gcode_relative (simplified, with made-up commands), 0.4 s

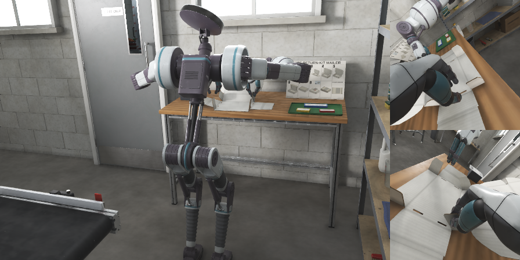R 816 -128 895, 0 4 -100, -1 100 4, 0, tips 22 47 152, 31 64 154, 6 64 154. L 688 142 940, 0 -4 -100, -5 100 -4, 28, tips 21 -34 154, 30 -82 155, 6 -82 154. Base. Camera -1723 -639 1519, 88 34 -33, 34 -94 -5

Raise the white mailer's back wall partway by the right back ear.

T1 G91 G1 X0.2 Y0.3 Z-0.5
T2 G91 G1 X-56.1 Y-24.8 Z3.9 A-0.1 B0.2 C-0.7 S27.5
